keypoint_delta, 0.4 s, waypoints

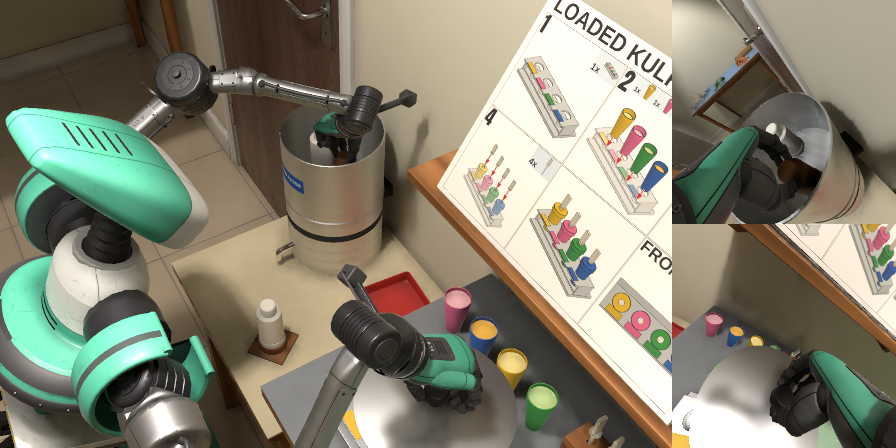R 114 863 517, 0 100 0, 95 -1 32, 25, tips 16 26 124, 20 66 125, 4 66 125, -12 61 122, -28 63 109. L -3 991 1124, 0 100 1, 46 1 -89, 24, tips 13 -27 124, 24 -67 125, 6 -66 125, -9 -43 56, -22 -41 51. Base. Camera 1887, -1 73 69, 100 2 0

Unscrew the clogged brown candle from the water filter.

R500499501514500505485501495t502525492i500487496m500489495l500500500 L499502504475499489525500507t500501500i500497500m500497500r499501500l500500500 B500500500
